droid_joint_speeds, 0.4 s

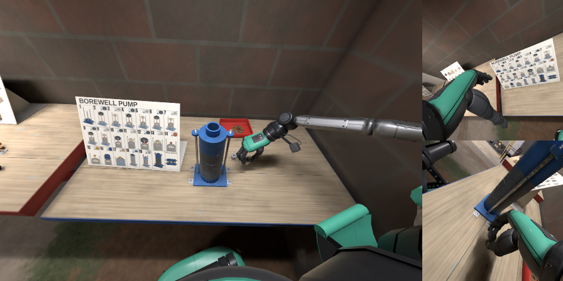R joints 99 80 -119 101 127 -49 -80, 407 -320 818, -1 1 -100, 22 97 1, 19, tips 15 31 124, 23 65 125, 6 66 124, -10 41 58, -22 41 52. L joints 91 62 -39 120 79 -109 47, 425 247 1210, 0 0 -100, -100 0 0, 96, tips 15 12 123, 21 -106 124, 4 -106 125, -13 -107 122, -28 -104 102. Torso joints 255. Base. Head -20 40. Camera 128 -29 1308, 64 -26 -72, -34 -94 4

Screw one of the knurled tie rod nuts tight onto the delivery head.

[0.32, -0.29, 0.41, -0.23, 0.10, -1.42, -0.71, 0.95, 0.000, 0.000, 0.000, 0.000, 0.000, 0.000, 0.000, 0.000, 0.000, 0.000, 0.000, 0.000, -0.001, 0.002, -0.002, 0.00, 0.00, 0.00, 0.00, 0.00, 0.00, 0.00, 0.00, 0.000, 0.000, 0.000, 0.000, 0.000, 0.000, 0.000, 0.000, 0.000, 0.000, 0.000, 0.000, 0.000, 0.000, 0.000, 0.001, 0.000, 0.000, 0.000, 0.00, 0.00]
